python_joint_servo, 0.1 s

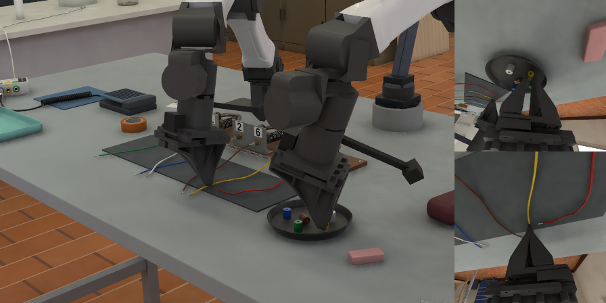R joints 28 49 58 63 96 35, 477 -70 836, 20 -2 -98, 13 99 1, 0. L joints 13 43 67 62 72 -55, 504 182 842, 6 -32 -94, 93 36 -6, 11. Camera 1302 758 1293, -68 -65 -33, -68 73 -4
right.servo_j([0.489, 0.852, 1.015, 1.106, 1.677, 0.615])
right.gripper.move(0.000)
left.servo_j([0.221, 0.749, 1.173, 1.083, 1.264, -0.953])
left.gripper.move(0.011)

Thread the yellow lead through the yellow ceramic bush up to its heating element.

right.servo_j([0.502, 0.720, 1.201, 1.016, 1.703, 0.636])
left.servo_j([0.221, 0.749, 1.049, 1.169, 1.212, -0.917])
left.gripper.move(0.007)
